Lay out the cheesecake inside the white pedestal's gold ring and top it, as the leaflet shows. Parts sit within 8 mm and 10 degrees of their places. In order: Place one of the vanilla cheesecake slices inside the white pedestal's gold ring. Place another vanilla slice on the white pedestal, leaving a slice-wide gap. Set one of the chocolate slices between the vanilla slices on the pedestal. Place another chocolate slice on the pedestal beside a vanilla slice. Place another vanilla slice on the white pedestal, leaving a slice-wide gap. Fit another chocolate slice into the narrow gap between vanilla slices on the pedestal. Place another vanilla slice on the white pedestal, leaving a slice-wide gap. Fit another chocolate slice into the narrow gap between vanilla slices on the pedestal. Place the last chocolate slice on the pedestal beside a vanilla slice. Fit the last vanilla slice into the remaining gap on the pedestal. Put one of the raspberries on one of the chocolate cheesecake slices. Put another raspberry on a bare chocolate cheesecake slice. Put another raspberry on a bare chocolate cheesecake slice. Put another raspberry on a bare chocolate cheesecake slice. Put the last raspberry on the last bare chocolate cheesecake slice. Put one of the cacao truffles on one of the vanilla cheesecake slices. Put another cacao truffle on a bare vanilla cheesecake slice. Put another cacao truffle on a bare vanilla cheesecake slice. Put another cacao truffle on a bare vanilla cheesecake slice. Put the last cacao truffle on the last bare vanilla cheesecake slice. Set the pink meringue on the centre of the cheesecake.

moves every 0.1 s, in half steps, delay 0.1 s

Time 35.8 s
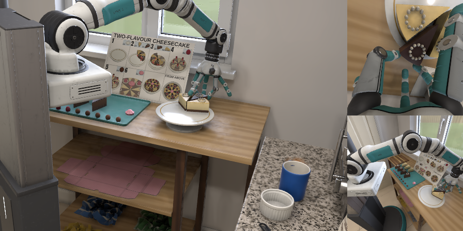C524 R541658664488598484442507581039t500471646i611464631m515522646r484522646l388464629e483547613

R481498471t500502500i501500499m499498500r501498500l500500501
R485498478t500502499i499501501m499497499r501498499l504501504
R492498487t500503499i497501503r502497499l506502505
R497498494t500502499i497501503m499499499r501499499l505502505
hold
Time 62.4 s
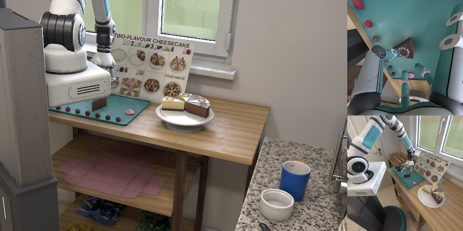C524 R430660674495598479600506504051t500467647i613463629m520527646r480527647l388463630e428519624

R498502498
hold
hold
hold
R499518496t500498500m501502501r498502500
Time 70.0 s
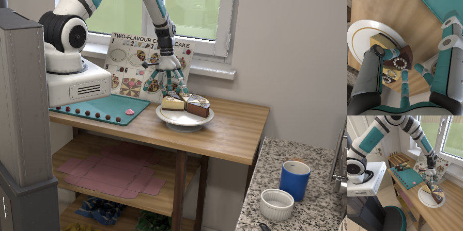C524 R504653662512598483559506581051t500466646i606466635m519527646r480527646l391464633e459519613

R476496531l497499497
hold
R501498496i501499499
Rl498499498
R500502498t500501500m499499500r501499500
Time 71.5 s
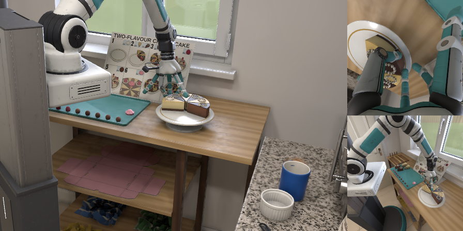C524 R506658660512598484560506580035t500474645i607465634m515521645r485521646l393465634e461521614

Rt500502500i499500500m499498500l501500501
Rt500501500i501499499m500499500
Rl497499497
Ri498501501
R498494498i498501501l497499498
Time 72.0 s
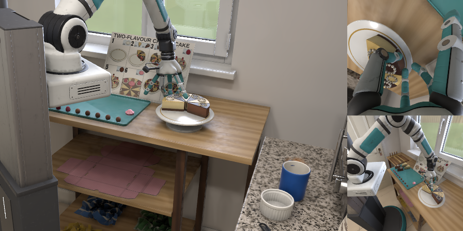C524 R506658660512598484560506580032t500476645i605466636m514519645r486520645l397467638e461521613

R494480503t500497501i501500499m502503501r499502501l493498495
R486464512t500492501i507498495m505507501r496506501
R463454521502490502500t500489501i509497493m506509501r494509501l496499497
R436452530503478504500t500491501i507498494r494507501l494498494
R410466539503468506500
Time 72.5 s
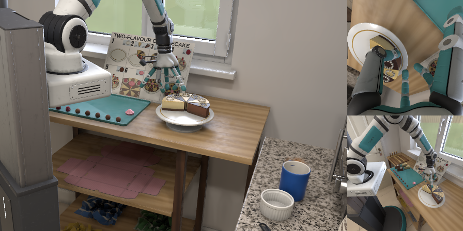C524 R498650665512598486553506584051t500466646i611464631m520527646r481527646l391465633e455515612

R393482547505462511500t500498500r498502500
R387494550505458511500i502499498m501501500l498499498
R389498548503458510500i503499497
R389500548503458510500
R389498550502458512500i501499498
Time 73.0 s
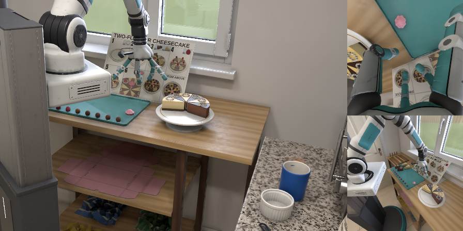C524 R472648677508599491522507597055t500464646i612464630m521529646r479529647l387463629e444512614

R387498550502458512500i501499498
R387500550500460512500i502499498
R387500548498460512500i502500498
R389498550498458512500
R389498550498458512500i503500498
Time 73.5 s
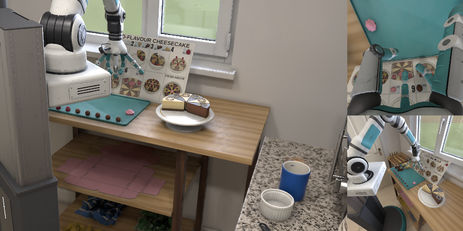C524 R441648691501600493483507598056t500464646i611464631m521529646r479529647l387463629e432516620

R389498550498458512500i502499498
R387500550497460512500i504499496
R389500550497460510500i501499498
R389500550497458510500
R387502550495458509500
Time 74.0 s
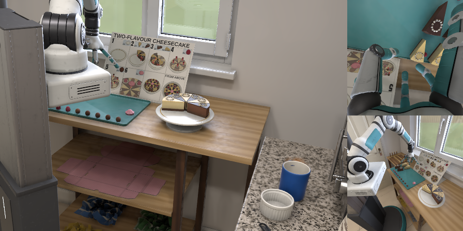C524 R411648705496599489446507584056t500464646i612464629m521529646r479529647l387463629e420525628

R387510550495460509500i501500500
R393522547495462507500
R408540541495466507500
R427554531495474505500
R460546515498484504500
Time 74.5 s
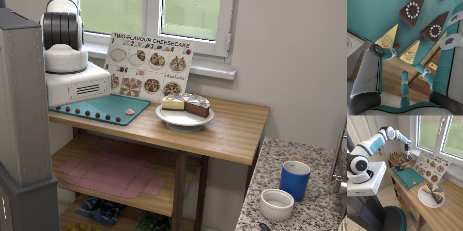C524 R383655718494598481420507560056t500464646i613463629m521529646r479529647l387463629e406548638

R485530504
R498512498
hold
hold
hold
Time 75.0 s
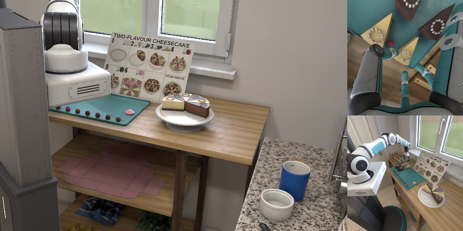C524 R380661720494598480418507556056t500464646i613463629m521529646r479529647l387463629e404560640

hold
R502516498
R504534499502500500500
R504542499
R502532498
R501524496
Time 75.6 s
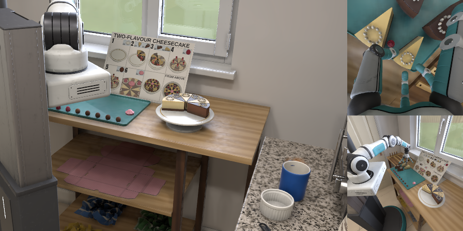C524 R380668720494598480418506556056t500464646i613463629m521529646r479529647l387463629e404564641

R501516496
R501508496
hold
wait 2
Rt500503500m498498500r502497500
Rt500507500m496495500r504495500
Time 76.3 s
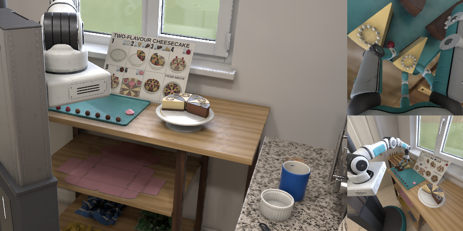C524 R381672720494598480418506556055t500465646i613463629m521529646r479529647l387463629e404568641

Rt500510500m494492500r506492500
Rt500501500m500499500r501499500
Rt500503498i498501502m498497498r502497498l504501503
Ri495501504l505502505
Rt500505499i494502505m497496499r502497499l506502505
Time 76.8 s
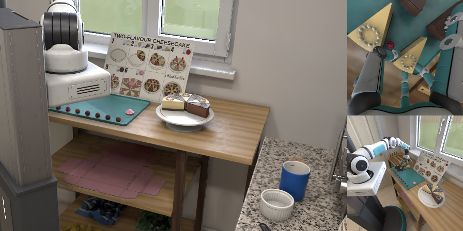C524 R380672720494598480418506556043t500471646i611464631m518525646r483523645l390464631e404568641

Rt500504499i494502505l506502505
Ri494502505l506502505
Ri494502505l506502505
Rl506502504
R501486496
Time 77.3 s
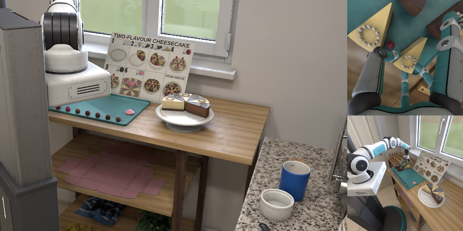C524 R380672720494598480418506556041t500471646i603467638m517525647r484522646l397467638e404568641

R501468496i499500500m498496499
R507440491500506500500i501500499r502499499l502501501
R521414480500516500500i500500499
R541406467500530500500i498501501m498496498r502498499
R558420453500544500500i496501502
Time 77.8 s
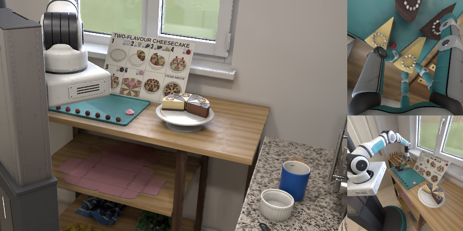C524 R383658718492598481423506563040t500472646i601467638m517524647r484522645l402468640e405555640

R572438441500554500500
R583452432498564500500
R592464427498570500500
R596474424498574500500
R597478422498576500500
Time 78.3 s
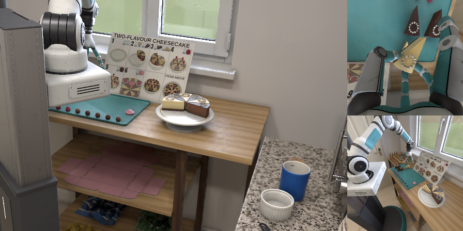C524 R407645700482598490475506597040t500472646i598468640m517523646r485521645l402468640e420520625

R597480422498576500500
R597482422500574500500
R597482422500574500500
R597480422498574500500
R595480421498574498500
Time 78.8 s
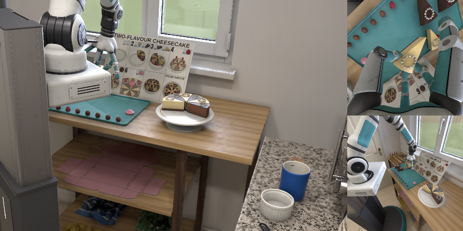C524 R433640680479598503544506590039t500472646i598468640m517523646r485521645l402468640e433505609

R595482421498576498500
R595482421500576500500
R597480422500574500500
R597480422498574498500
R594482423498574498500
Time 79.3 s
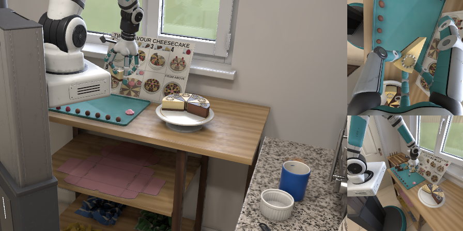C524 R459636660486598516592507540039t500472646i598468640m517523646r485521645l402468640e440496592

R594482423500574500500
R594482423500576500500m498498499r500499500
R594482423498576498500
R594484423498574498500
R596490424498574498500r501498499
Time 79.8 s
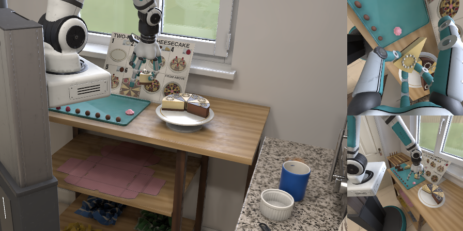C524 R483632642498598521597507478040t500472646i598468640m517523646r484521645l402468640e443492581

R596504426498574500500
R591526431498572500500
R581554438498562498500
R558582453498544498500
R536594470498528498500
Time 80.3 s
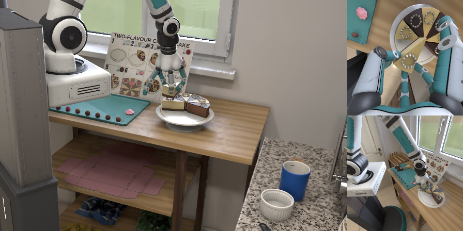C524 R507642623510598517563507423039t500472646i598468640m517523646r484521645l402468640e455496579

R518580486500514498500
R505558495500504498500
R500536498
R498522498
R498510498
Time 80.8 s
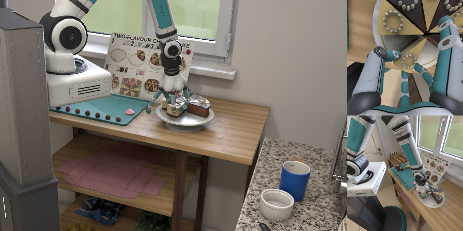C524 R510657622512598516558506419039t500472646i598468640m517523646r484521645l402468640e466504586

hold
hold
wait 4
R498498500m499497499r502499499
hold
hold
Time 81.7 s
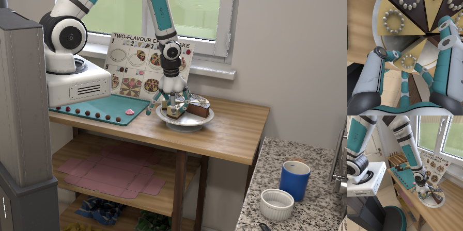C524 R510657622512598516558506419039t500472646i598468640m517523646r484521645l402468640e466504586

R500500498t500502500
R500504498t500501500m499499500r501500500
Rt500500499m500501500r499500500
Rt500499500r499501500
Rt500499500m500501500
Rt500499500m501501500r499501500
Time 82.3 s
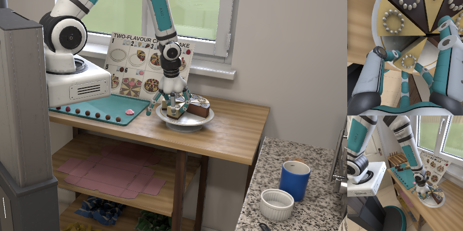C524 R510658622512598516558506419041t500471646i598468640m518524646r484521645l402468640e467504586

Rt500498500m501502500r499502500
Rt500498500m501502500r499502500
hold
Rt500499500i507498495m501501500r498503501l493498495
R498494498t500499500i511497493r498503501l490497493
R498478498t500499500i512496491r498503501l490497493
R494460499t500499500i508497494l493497495
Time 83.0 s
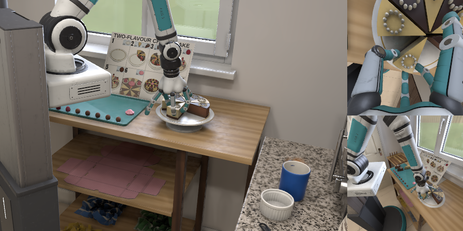C524 R509656622512598516558506419049t500468646i609465633m519527647r481526646l394466635e465503586

R470446512500494502500i504499496l494498495
R442440527498488504500
R416456542495482505500i504499496
R401476550495480507500i502499498
R394494553495480507500l499499499
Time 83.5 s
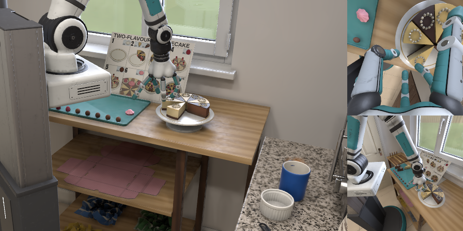C524 R496645629508599515566506425050t500467646i610465632m519527647r481526646l388464630e454496583

R394500555495478507500
R392504555493478507500i504499496
R392506553493478507500
R390508553495478507500
R392508553495478507500
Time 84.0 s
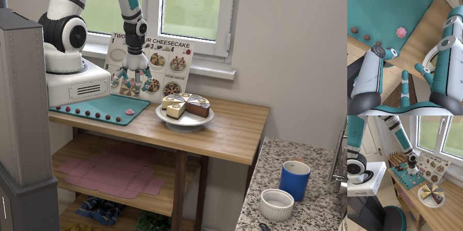C524 R464646645500600509580505440050t500467646i610465632m519527647r481526646l387463629e441496593

R392506555495478507500
R392506555495478507500
R392508555493478505500
R392508555493478505500
R390508555493480505500
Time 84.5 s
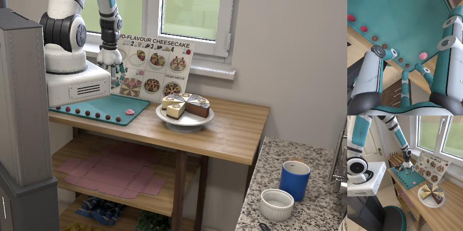C524 R435648660495600501590505457050t500467646i610465632m519527647r481526646l387463629e430501604

R392506555493480505500
R392506555493478505500
R392506555493478505500
R392508555493478505500
R392508555493478505500
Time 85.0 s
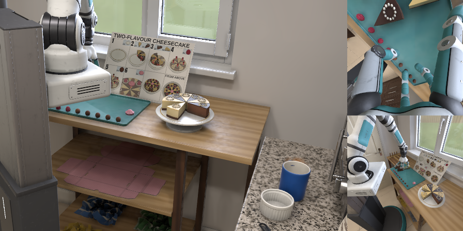C524 R406651675493599493597505475050t500467646i610465632m519527647r481526646l387463629e417509615

R392508553492480503500
R392508553492480503500
R392512553494478503500
R396516553494478503500
R407526547494482501500
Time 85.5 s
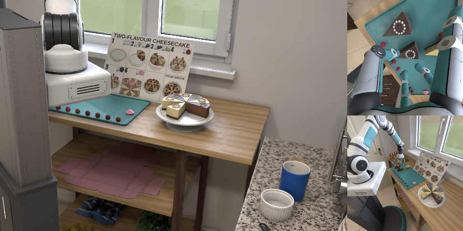C524 R380653688493599484600506493050t500467646i610465632m519527647r481526646l387463629e405521623

R423534539496486501500
R451532522498490502500
R479522507
R498510500
hold
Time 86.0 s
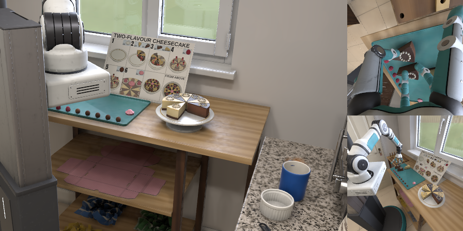C524 R366661695495598480600506502050t500467646i610465632m519527647r481526646l387463629e396537631

hold
hold
hold
R502518500t500497500m502502500r498503500
R504536501500502500500
R504542499
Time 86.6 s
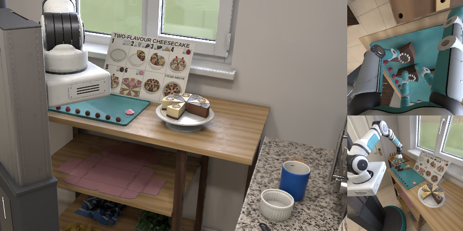C524 R366664695494598480600506502052t500466646i610465632m520527647r480527646l387463629e396538631

R502534498
R500524498
R500516498
R500508498
hold
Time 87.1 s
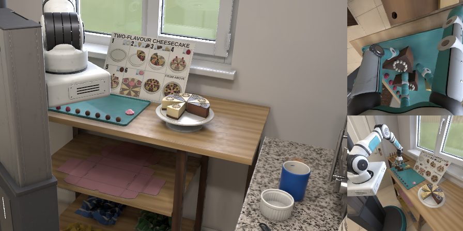C524 R367672696494598480600506501056t500464646i610465632m521529647r479529646l387463629e395544634

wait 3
Rt500501500i503499497m499499500
Rt500504500m497496500r502497500
Rt500508500m495493500r505494500
Rt500510500m494492500r506492500
Rt500504500m497496500r506492500
Rt500501500r499500500
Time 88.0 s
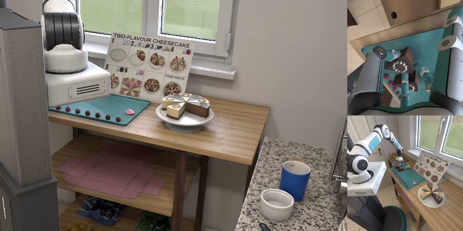C524 R367672696494598480600506501043t500471647i610464632m517523647r482525646l387463629e395544634

Rt500503498i502499498m498498498r501498498l502501502
Rt500505498i499500501r502498498l506502505
Rt500506498i497501503m497497498r503496498
Ri496501503l506502505
Ri496501503l506502505
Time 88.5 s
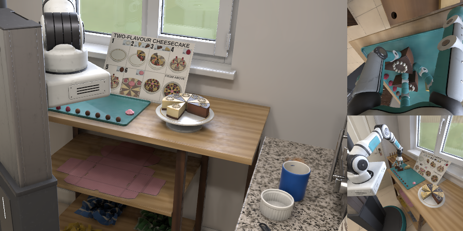C524 R367672696494598480600506501041t500472646i607465634m516522646r482525646l393465634e395544634

Ri497501502m498497499l506502505
Ri496501503l506502504
Ri495502503l505502503
hold
Ri496501502l502501501
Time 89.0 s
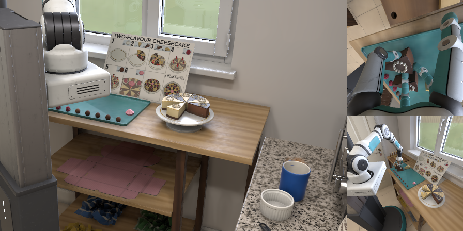C524 R367672696494598480600506501041t500472646i601467639m516522646r482525646l401468640e395544634

R501496496i497501502
hold
hold
hold
R502478498
R504456497
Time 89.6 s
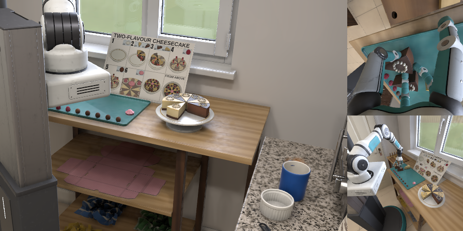C524 R367671696494598480600506501041t500472646i598468641m516522646r482525646l402468640e395544634

R515428490500494500500
R531412482500484500500
R556414469500472500500
R580430456498460500500
R595452448498452500500
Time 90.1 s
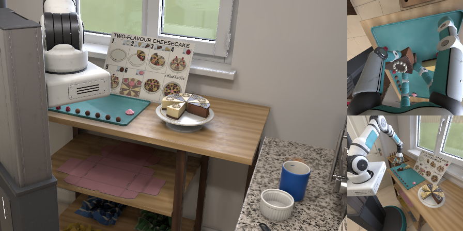C524 R376653691497598480599506516041t500472647i598468641m516522646r482525646l402468640e400529628

R602470444498450500500
R604482443498448500500
R606488443500448498500
R606490441500448498500m498498499r503495498
R606490441498448498500
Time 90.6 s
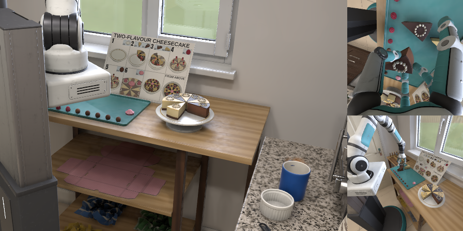C524 R406646675507598481578506563041t500472647i598468641m516522646r482525646l402468640e413511616

R606490441498448498500
R606492443498446500500
R606492441500446500500
R606490441500448498500
R604490441500448498500
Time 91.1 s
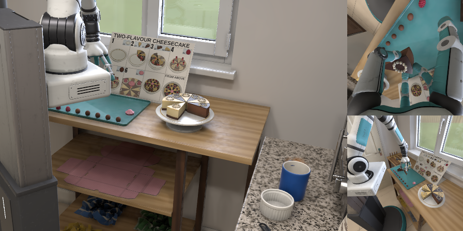C524 R432644662514598486544507590041t500472647i598468641m516522646r482525646l402468640e422504608

R604490441500448498500
R606490441500448498500
R606490443500448498500
R606490443498448498500
R606490441498448498500
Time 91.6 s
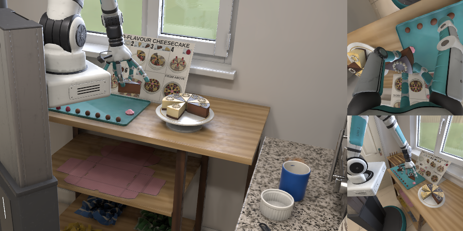C524 R463642645520598495492506599041t500472647i598468641m516522646r482525646l402468640e434496594

R608492441500448498500
R606494441500448498500
R602498444500450498500
R591504449500456498500
R565508464500470498500
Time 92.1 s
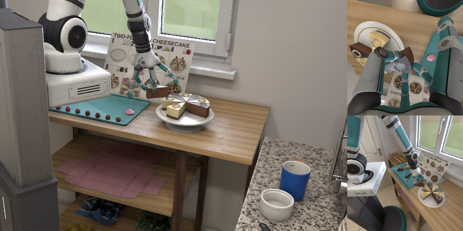C524 R490642631520598505448506586041t500472647i598468641m516522646r482525646l402468640e445494585

R537510480500484498500
R515506492
hold
hold
Rm499499500r504495498
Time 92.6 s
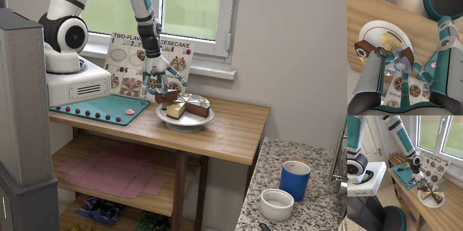C524 R495644629520598506443506582041t500472647i598468641m516522646r482525646l402468640e448495585

hold
hold
R498522498500498500500
R498546498
R498554498500498500500
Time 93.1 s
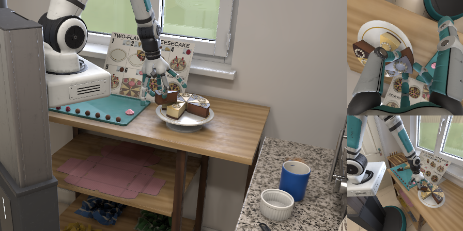C524 R495647629520598506442507581041t500472646i598468641m516522647r483525646l402468640e449496586

R498546498
R498534498502498500500
R498522498
hold
hold
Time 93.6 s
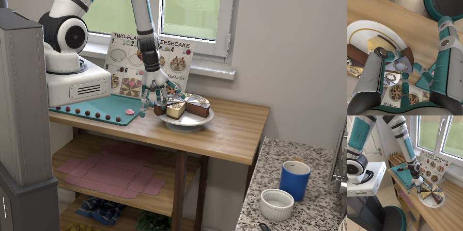C524 R494658629519598507441506580041t500472646i598468641m516522647r483525646l402468640e456503594

hold
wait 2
R501500496t500502499m499499500r502497499
R501502496t500501500m500499500r500499500
Rt500499500m500501500r500501500
Rt500499500m501501500r499501500
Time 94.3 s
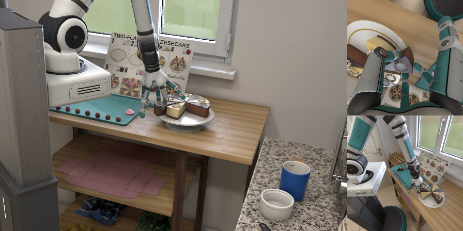C524 R495658629519598507441506580042t500472647i598468641m517522647r482525647l402468640e456503594

R500500498t500499500m501502500r499501500
Rt500498500r499501500
Rt500496500m502503500r498503500
R501496496r499502500
R499494496i507498495m502503500r499500500l493498495
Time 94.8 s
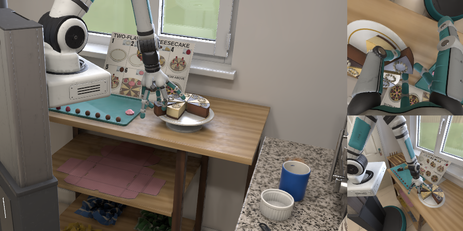C524 R495658629519598507441506580048t500468647i598468641m518525647r481528647l402468640e456503595

R498492498i511496492r500499500l489496492
R496480498i511496492l488496491
R491470495i508497494l491497493
R469476488500502500500i505498495
R450490482498504500500i503499497l497499498
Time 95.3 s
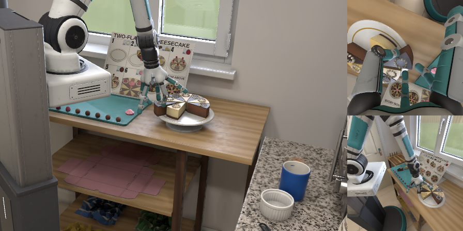C524 R493653629520598507441506581051t500467647i610464632m520527647r480527647l390464631e454500592

R462496485
Ri502500498
hold
hold
hold
